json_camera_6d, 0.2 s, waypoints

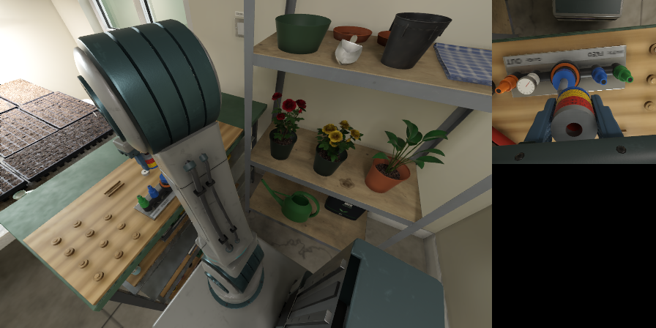R -307 -8 598, 0 67 74, -46 66 -59, 41. Base. Camera 1458, 0 -67 -75
{"arm": {"position": [-0.307, -0.008, 0.598], "rotation": [0.886, 0.345, -0.311, -0.465, 0.660, -0.591], "gripper": 0.041}, "base": [0.000, 0.000, 0.000]}

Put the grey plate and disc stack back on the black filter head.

{"arm": {"position": [-0.297, -0.018, 0.608], "rotation": [0.886, 0.345, -0.310, -0.464, 0.660, -0.591], "gripper": 0.031}, "base": [0.000, 0.000, 0.000]}
